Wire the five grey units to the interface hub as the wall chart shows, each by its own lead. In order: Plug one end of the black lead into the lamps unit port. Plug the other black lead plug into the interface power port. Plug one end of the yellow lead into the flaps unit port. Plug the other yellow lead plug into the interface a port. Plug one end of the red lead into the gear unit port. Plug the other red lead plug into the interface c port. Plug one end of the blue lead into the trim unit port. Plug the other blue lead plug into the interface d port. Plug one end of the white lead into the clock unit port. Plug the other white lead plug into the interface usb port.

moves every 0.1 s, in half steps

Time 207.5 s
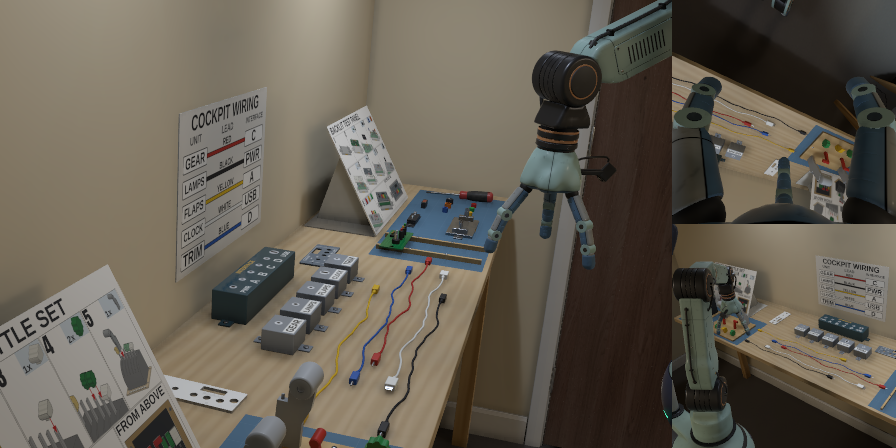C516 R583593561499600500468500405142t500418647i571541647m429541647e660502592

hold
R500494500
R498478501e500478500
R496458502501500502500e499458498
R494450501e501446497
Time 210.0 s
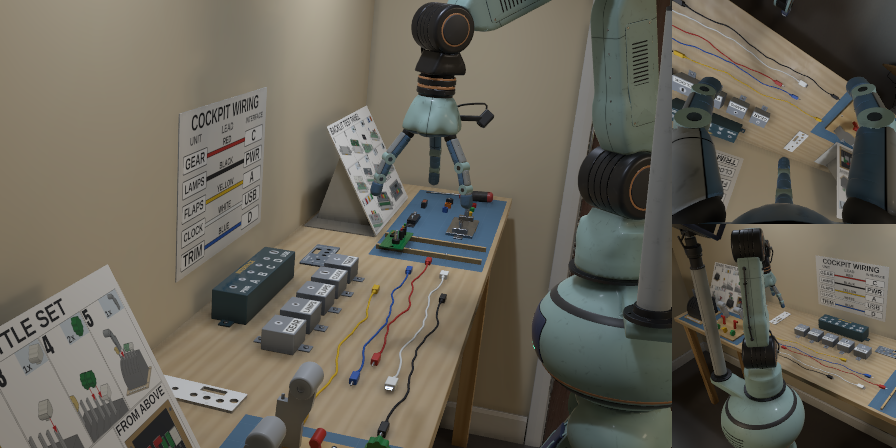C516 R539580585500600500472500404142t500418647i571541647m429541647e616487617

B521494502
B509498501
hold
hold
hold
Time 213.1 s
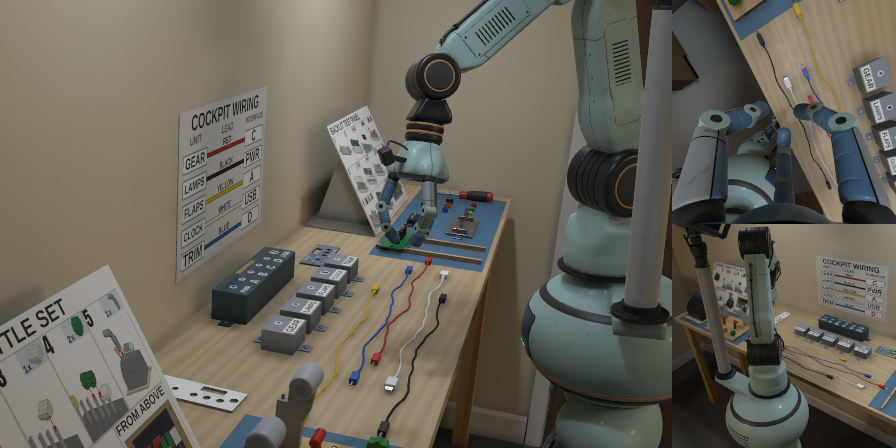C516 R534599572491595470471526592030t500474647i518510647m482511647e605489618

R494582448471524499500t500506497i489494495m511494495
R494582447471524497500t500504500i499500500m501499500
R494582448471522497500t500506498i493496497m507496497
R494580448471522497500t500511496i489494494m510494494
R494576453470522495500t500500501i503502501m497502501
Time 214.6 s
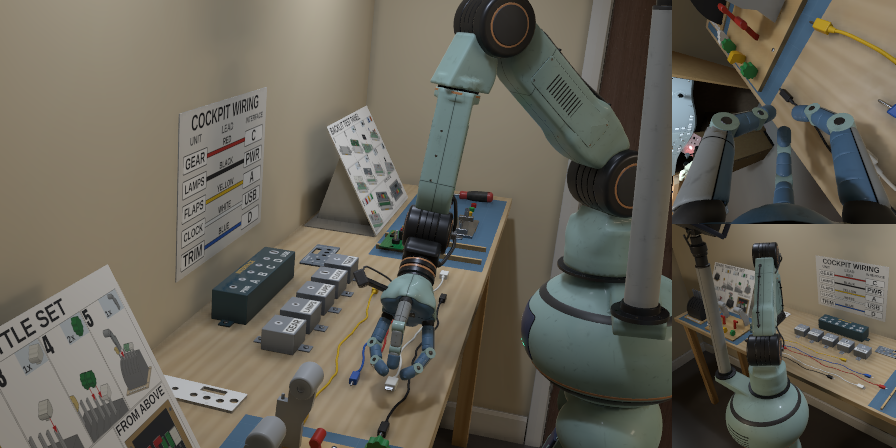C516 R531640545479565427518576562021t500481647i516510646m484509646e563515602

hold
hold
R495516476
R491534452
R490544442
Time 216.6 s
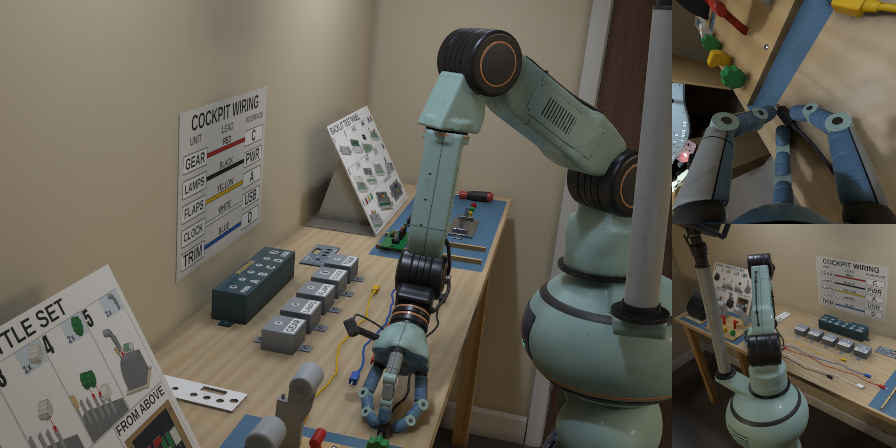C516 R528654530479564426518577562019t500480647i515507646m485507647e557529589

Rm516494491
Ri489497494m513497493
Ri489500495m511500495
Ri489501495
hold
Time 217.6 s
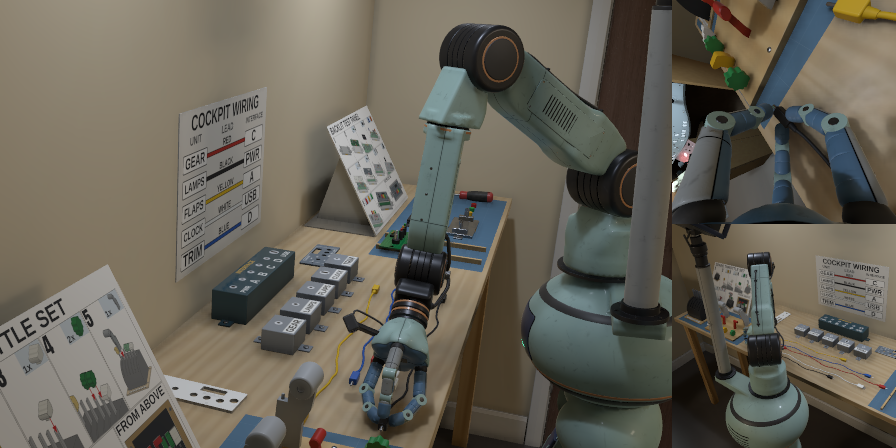C516 R528650531479565427519576563016t500477647i512504645m488504645e558527589

R493418516515502490500
R489414526522502485500
R484424536526502483500
R480436540527504483500
R475446546527504483500
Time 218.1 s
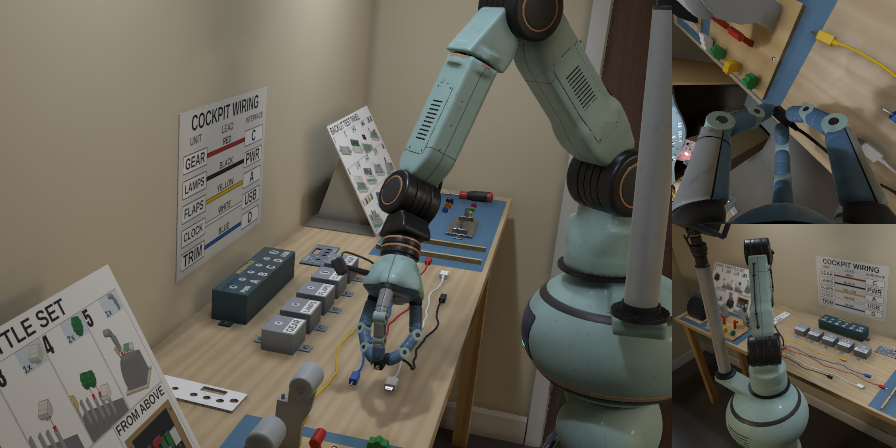C516 R524631539487581443530558576016t500477647i512504645m488504645e572508598

R472458554528504484500
R469466562530506484500
R466474572533506480500
R463482579535506480500
R459490585536506481500
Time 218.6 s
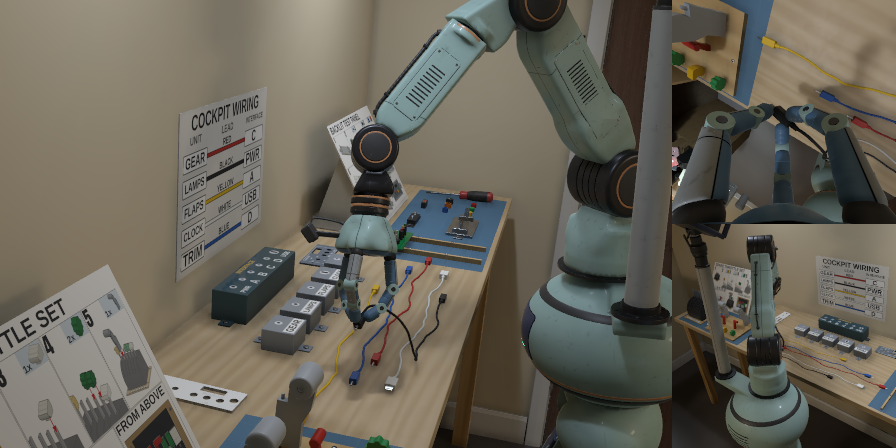C516 R516623559499595468541530586016t500477647i512504645m488504645e575504604

R458496590536506483500
R458500590536506483500
R457500592536506483500
R457502592536506483500
R457504592536506483500
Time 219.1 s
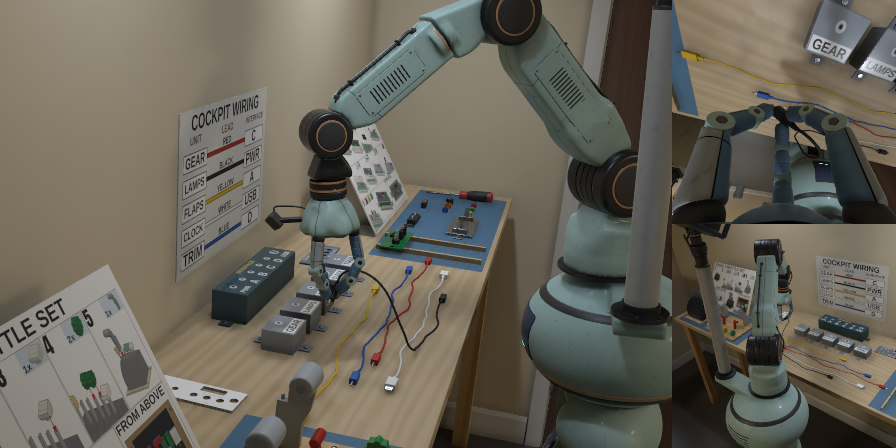C516 R505623584513599498548495588016t500477647i512504645m488504645e567511607

R459506587537506485500
R461506585537506485500
R462508582537506485500
R465510579538506487500
R468512571540506486500
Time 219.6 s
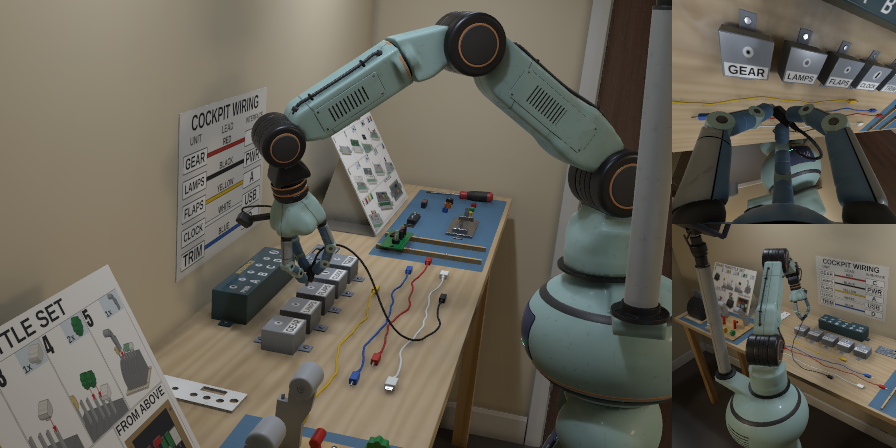C516 R495624606526592529550462577016t500477647i512504645m488504645e555524607

R471514563538506487500
R475514555538504487500
R477516546537504490500
R483524533531504492500
R490530523523502493500
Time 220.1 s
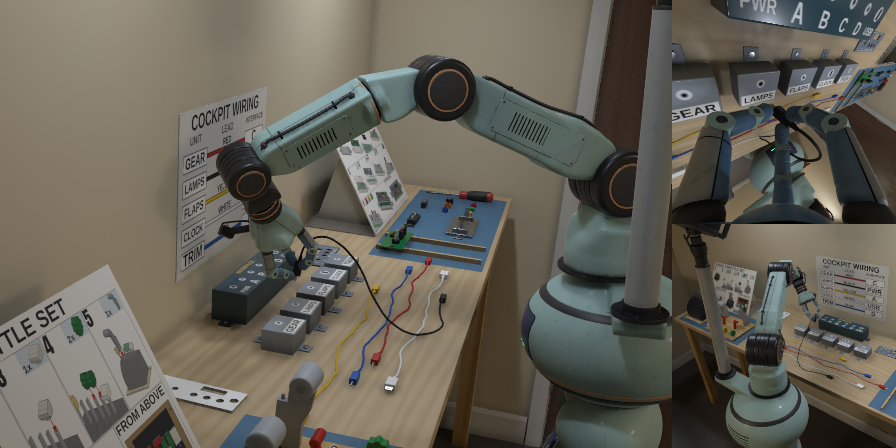C516 R490628619536578551549438561016t500477647i512504645m488504645e544542605

R496534512513500495500
R500534504
R500526500
R499516498501500502500
R502508499
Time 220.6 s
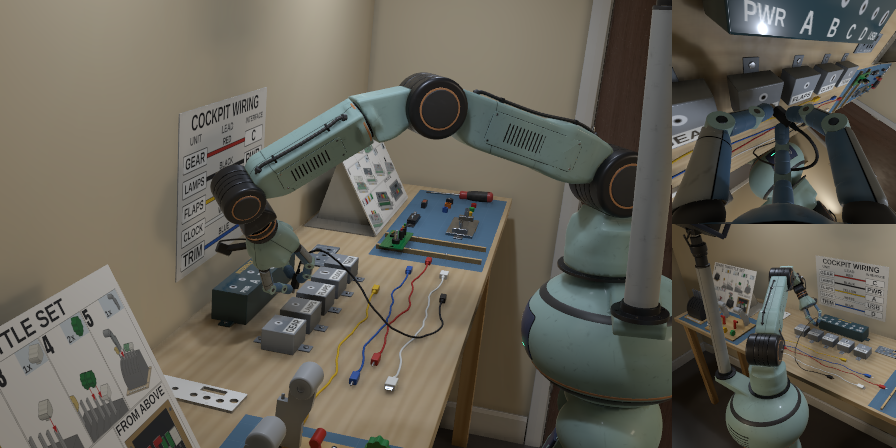C516 R489635620537574556548433557016t500477647i512504645m488504645e542550604

R502504499
R500502500
hold
hold
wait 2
R499500498507500491500
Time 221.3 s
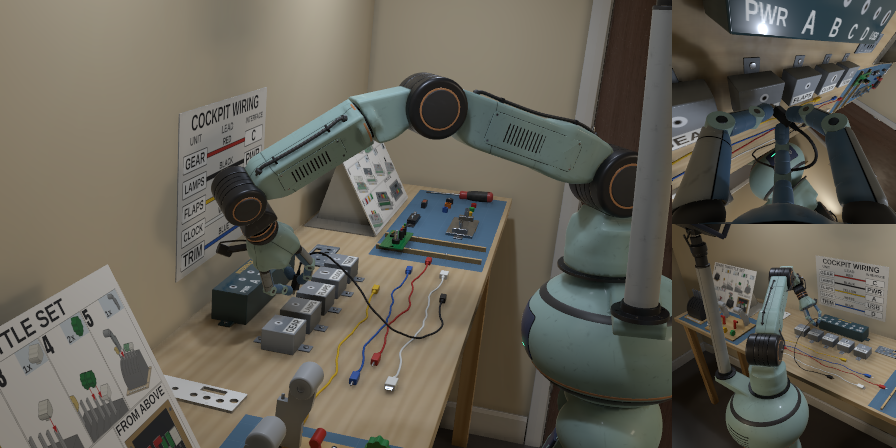C516 R489635620537574556548433557016t500477647i512504645m488504645e542550604

R499502496515500483500
R499504496516500481500
R499504498515500483500
R502502499511500489500
hold
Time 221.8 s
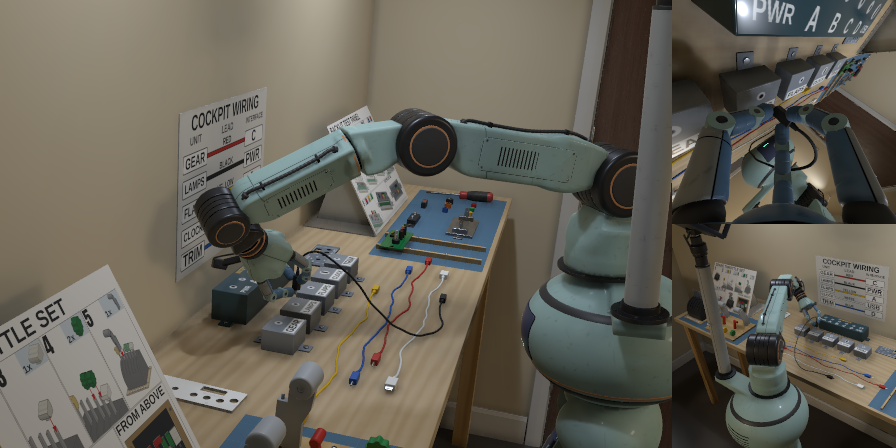C516 R490635620547561564538421548016t500477647i512504645m488504645e539565600

R500500500501498497500
hold
hold
hold
hold
R496514495
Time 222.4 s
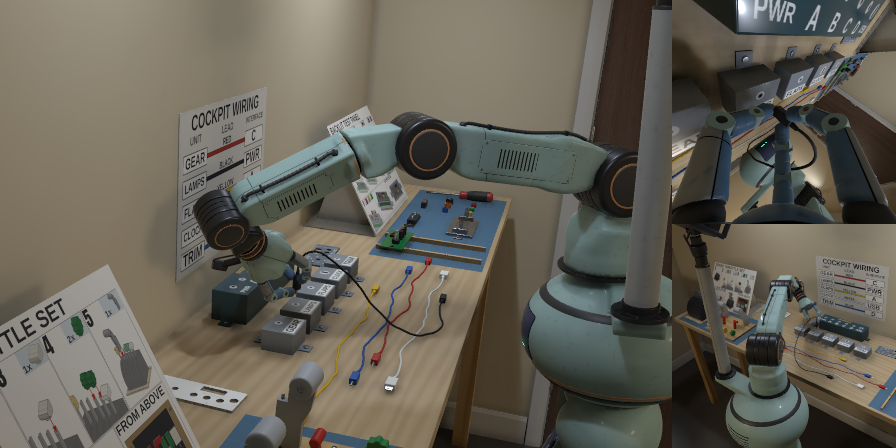C516 R490635620547560564537420548016t500477647i512504645m488504645e539566600

R491526495
R494524496
R500512500
R508508503
R511508506
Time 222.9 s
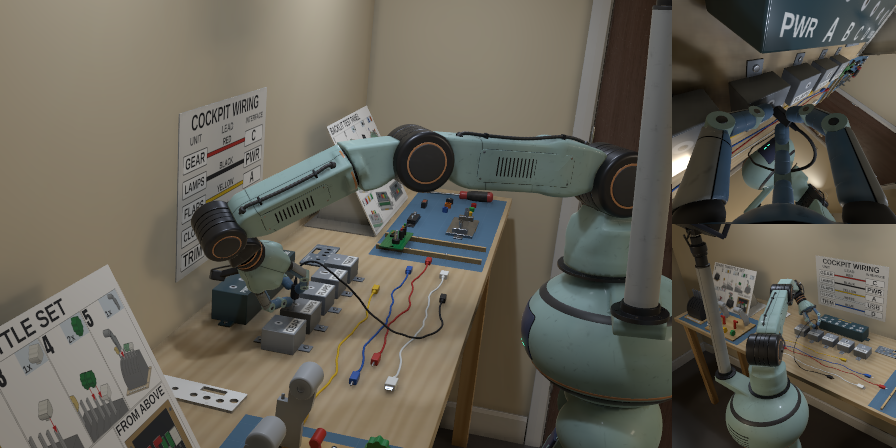C516 R489640619547560564537420548016t500477647i512504645m488504645e538570600

R506506504
R499506498
hold
hold
hold
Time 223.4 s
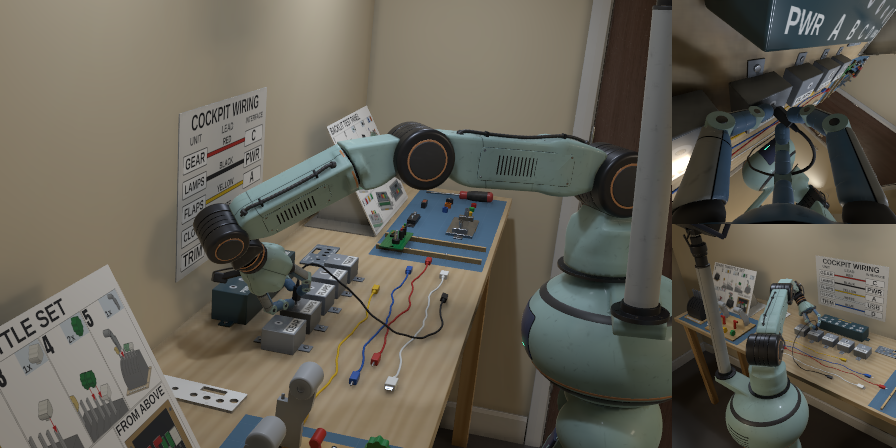C516 R490641620547560564537420548016t500477647i512506645m488504644e538570600

hold
R498502501
hold
hold
hold
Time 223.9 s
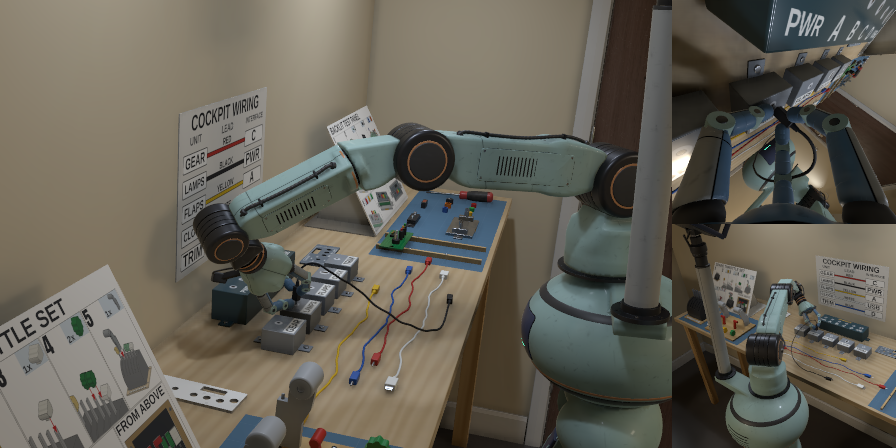C516 R490641620547560564537420548016t500477647i512506645m488504644e538570600

hold
hold
R501500502487500512500
R501498504476498520500
R503494503471498524500
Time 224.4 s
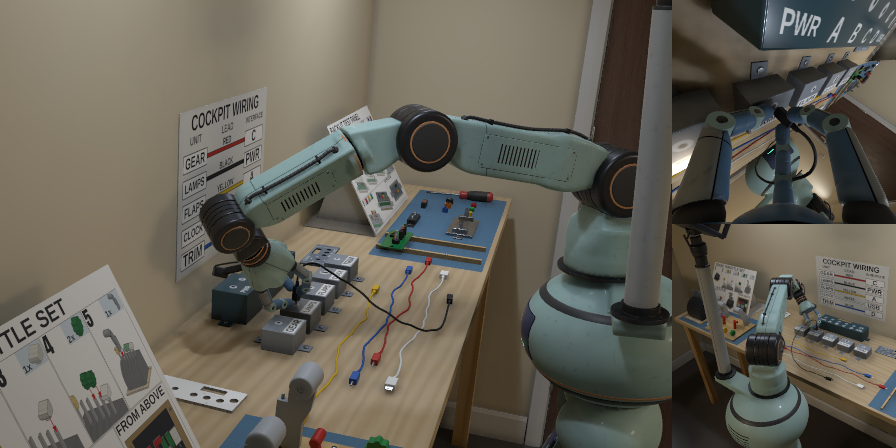C516 R490641620542569559542427554017t500477647i512506645m488505644e539560602

R503496501469498525500
R503496501467500526500
R503496501469498525500
R501496504469498525500
R501496504468498523500
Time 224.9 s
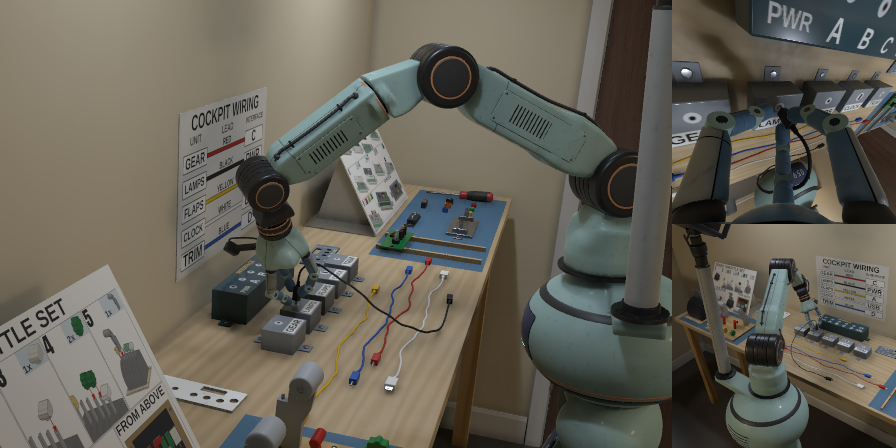C516 R490641620522590538554456572017t500477647i512506645m488505644e547536609

R501496504467498526500
R501498504469498525500
R502498506469498525500
R501500504470498523500
R501502504482500514500
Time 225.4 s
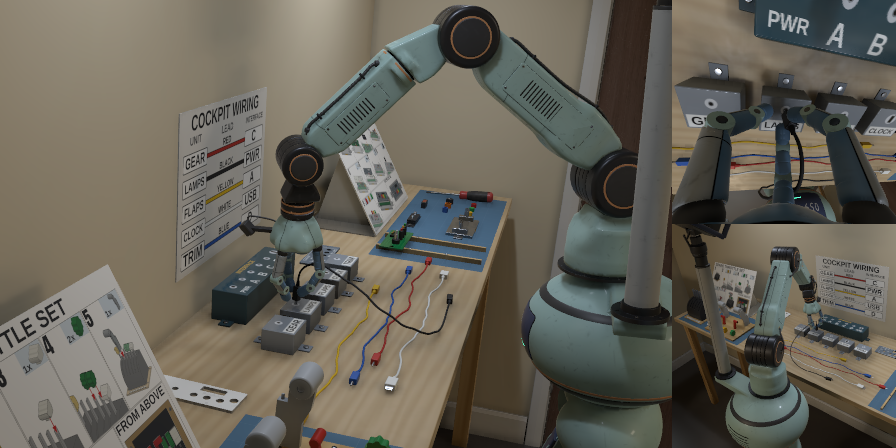C516 R490640620500599511559491580017t500477647i512506645m488505644e555521619

R501504502493500505500
R500506500
R500506500
hold
hold
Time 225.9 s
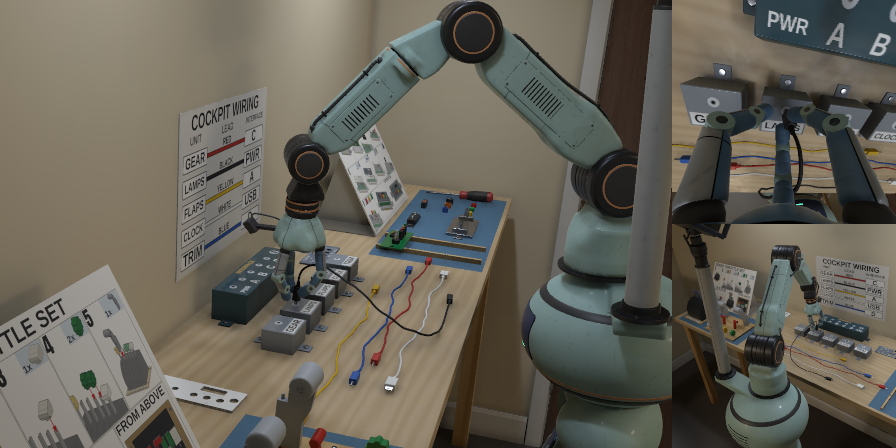C516 R490640620497600508559495581017t500477647i512506645m488505644e556520620

Ri485492491m516493491
hold
Ri485493491m515494491
Ri484497492m515498492
Rm514500493
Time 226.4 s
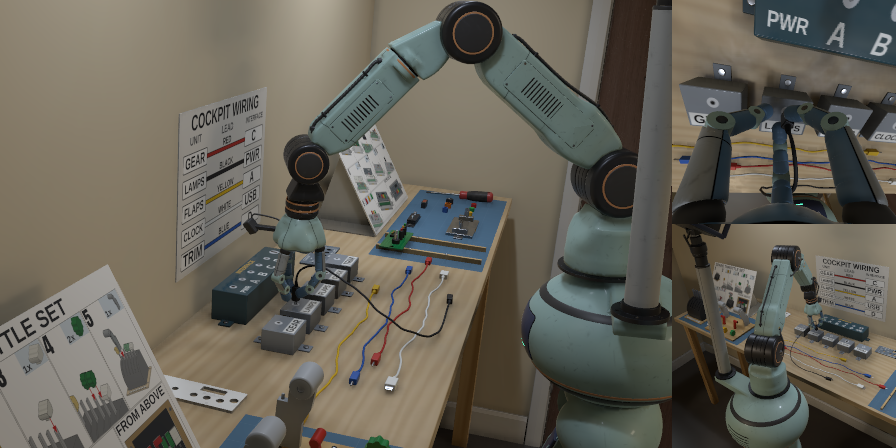C516 R490641620498600508559495581015t500477647i512502644m489500643e556520620

hold
hold
hold
hold
R499502503496500500500
R500502504490500497500
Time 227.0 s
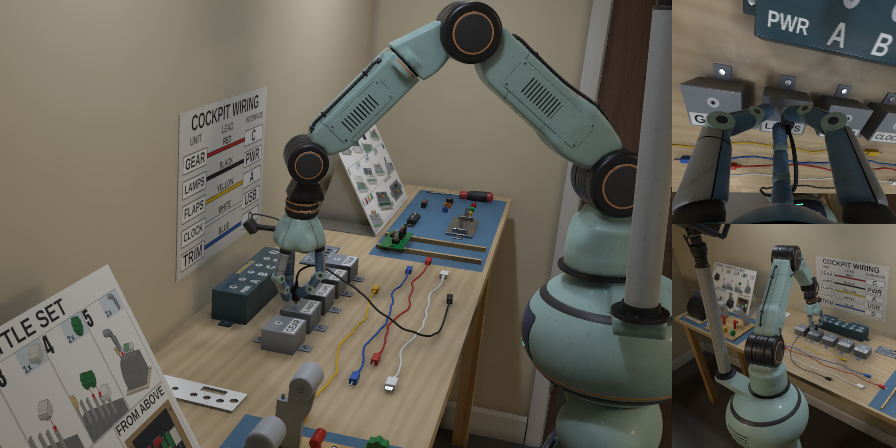C516 R490641620498600507559496581015t500477647i512502644m489501643e556520620

R500504504
R501508502
R500510500
R500512500
R501512502
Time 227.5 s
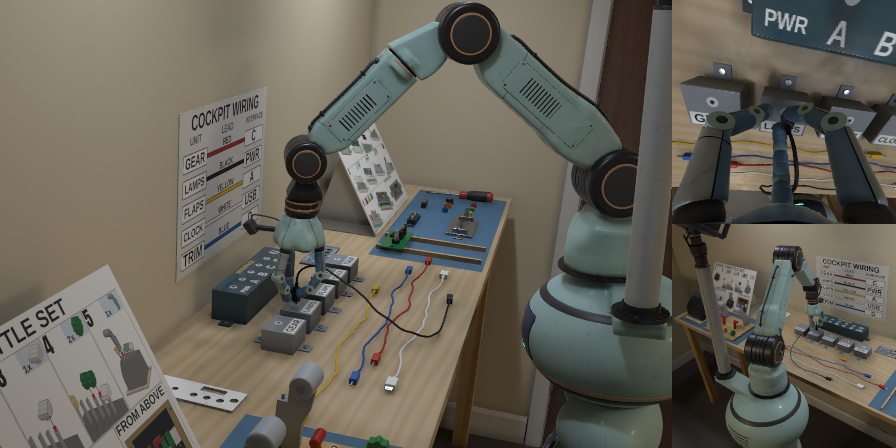C516 R490642621498600504559498581015t500477647i512502644m489500643e555520621

R501514502
R501514502
R500516500
hold
hold
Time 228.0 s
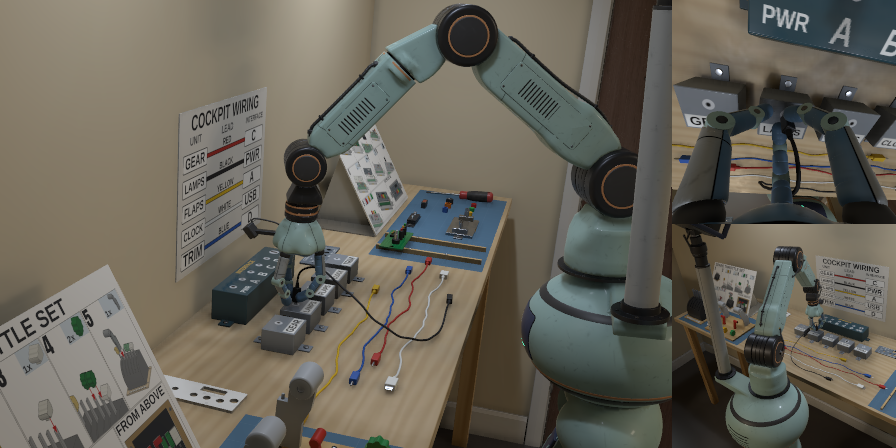C516 R490643621499600504559498581015t500477647i512501643m489500642e555521622

hold
hold
hold
hold
R499506498503500497500
R496506495505500496500
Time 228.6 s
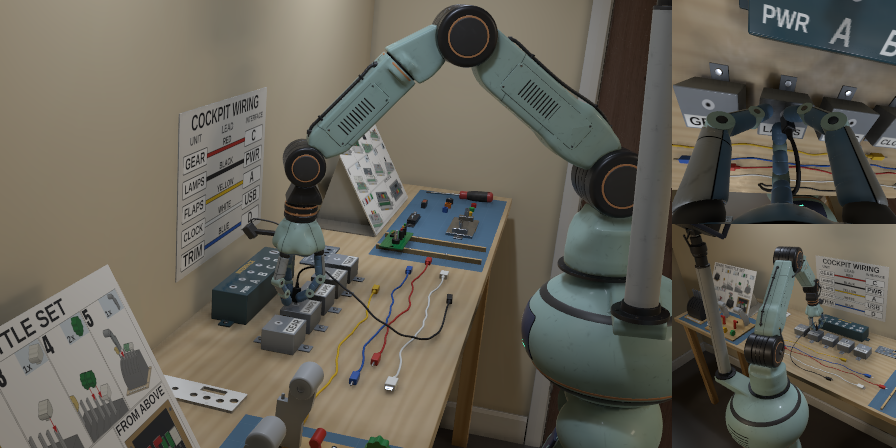C516 R490643621499600504559497581015t500477647i512501643m489500642e555522621

R496508495505500496500
R499510498
R500512500
R501514502
R501516502
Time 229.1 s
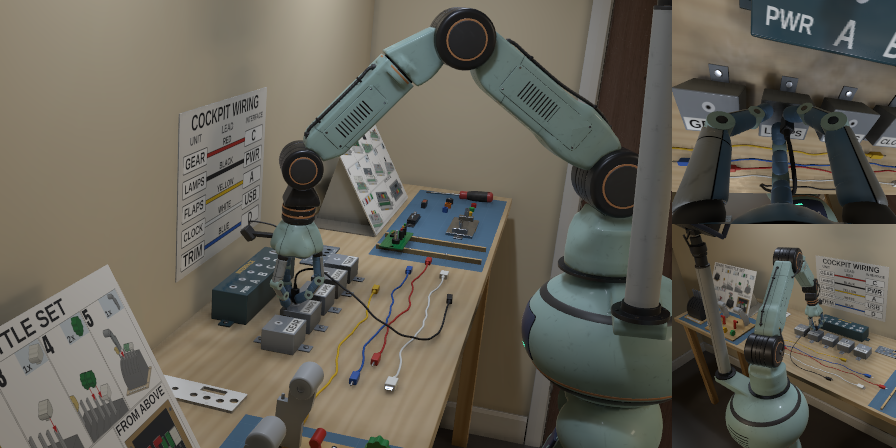C516 R490644620500600506559494581015t500477647i512501643m489499642e554523620

R501516502
R501516502
R501518502
hold
hold
hold
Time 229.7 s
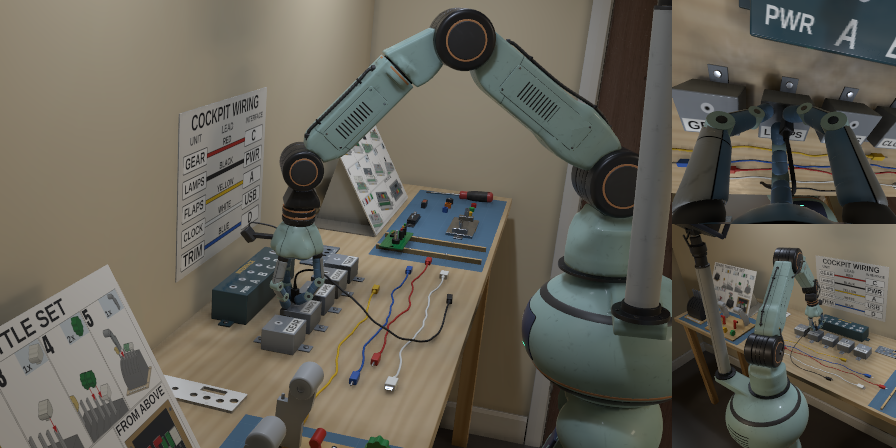C516 R490644620500600506559495581014t500477646i512501643m489499642e553523620

R501508502t500492500i518515504m481516505
R501502502t500490500i521517504m478519506
Rt500490500i523519503m476521505
R500500500t500491501i508508501m492509502
Ri498500500m502501500
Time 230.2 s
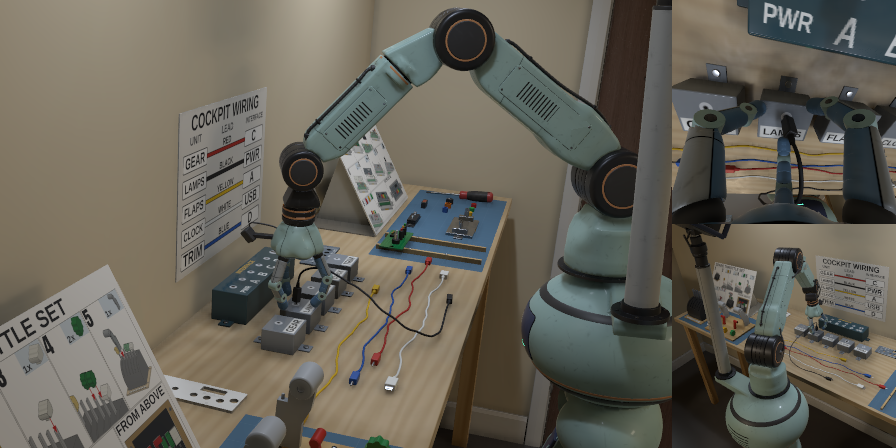C516 R490644620501600506559494581054t500468646i531519647m468519647e554523620

Rt500504499i491495498m510494497
Rt500516495i481488493m520488492
Rt500526491i472484486m528483485
R501498502t500525491m523487488
Rt500500501i512507506m488507506
